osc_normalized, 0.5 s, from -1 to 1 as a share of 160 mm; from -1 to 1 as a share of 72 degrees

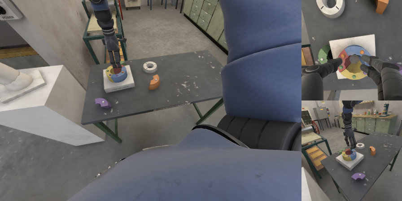R 755 -26 153, 2 0 -100, -96 26 -2, 52, tips 0 -38 177, 15 37 178, -15 36 178. Base. Camera 123 -28 578, 52 -19 -83, -34 -94 0

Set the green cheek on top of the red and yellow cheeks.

[0.267, -0.006, -0.020, 0.003, 0.010, -0.654, 0.32, 0.000, 0.000, 0.000, 0.000, 0.000, 0.000, 0.000, 0.000, 0.000, 0.000, 0.000, 0.000]
